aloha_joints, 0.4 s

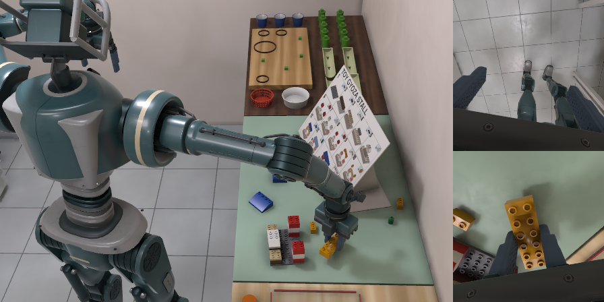R joints 44 96 -97 84 -76 38 2, 215 -623 47, 0 -1 -100, -35 -94 1, 30. L joints 101 51 -89 109 100 -97 59, 429 213 353, 0 0 -100, 0 -100 0, 110. Torso joints 507. Base. Camera -784 -781 1257, 69 32 -65, 38 -92 -6
[1.760, 0.889, -1.549, 1.902, 1.741, -1.690, 1.023, 1.00, 0.763, 1.669, -1.692, 1.464, -1.335, 0.658, 0.036, 0.28, 0.507, 0.000, 0.000, 0.000]

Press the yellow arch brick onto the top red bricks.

[1.761, 0.889, -1.549, 1.901, 1.742, -1.691, 1.023, 1.00, 0.832, 1.853, -1.639, 1.823, -1.575, 0.767, -0.158, 0.00, 0.506, 0.000, 0.000, 0.000]
